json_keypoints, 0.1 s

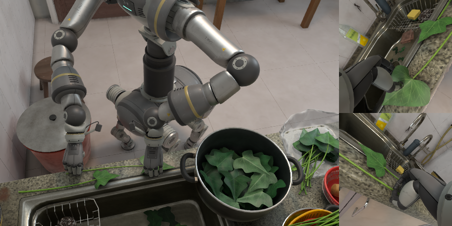R 673 257 -1, 15 16 -98, 67 71 22, 0, tips 14 31 90, 16 44 92, 5 37 62, -9 34 56, -18 33 50. L 497 425 22, -12 -2 -99, -77 -63 10, 16, tips 13 -23 104, 18 -51 106, 4 -53 105, -10 -54 102, -23 -56 92. Camera 867 809 951, -49 -42 -76, -69 72 5
{"right": {"points": [654.6, 237.2, 115.8, 665.8, 249.7, -3.5, 679.2, 263.9, 1.0], "thumb": [14.3, 31.0, 89.9], "index": [15.7, 43.8, 92.3], "middle": [5.5, 36.6, 62.2], "ring": [-8.6, 33.6, 55.9], "little": [-18.3, 33.1, 50.2]}, "left": {"points": [511.1, 428.0, 141.1, 483.2, 414.1, 23.8, 511.3, 436.8, 20.1], "thumb": [13.0, -22.9, 104.5], "index": [17.6, -50.7, 105.7], "middle": [3.6, -52.8, 105.4], "ring": [-10.4, -53.6, 102.3], "little": [-23.1, -55.6, 91.9]}}

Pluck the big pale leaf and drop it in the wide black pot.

{"right": {"points": [655.2, 237.6, 113.8, 666.4, 250.0, -5.5, 679.8, 264.2, -1.1], "thumb": [14.3, 35.0, 90.9], "index": [16.7, 39.2, 90.9], "middle": [5.4, 36.1, 62.3], "ring": [-8.6, 34.4, 55.3], "little": [-17.2, 33.1, 49.7]}, "left": {"points": [509.7, 426.9, 141.0, 485.0, 415.5, 23.2, 506.7, 433.1, 20.4], "thumb": [13.0, -26.9, 104.5], "index": [17.6, -44.7, 105.8], "middle": [3.6, -47.8, 105.4], "ring": [-10.4, -48.6, 102.3], "little": [-23.1, -50.6, 91.9]}}
